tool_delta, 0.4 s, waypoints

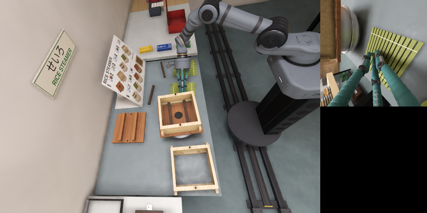R 22 784 577, -6 70 -71, -83 36 43, 15. Base. Camera 813, -13 85 51, 99 16 0

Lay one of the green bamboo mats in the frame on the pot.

R504498495500501500485 B500501500
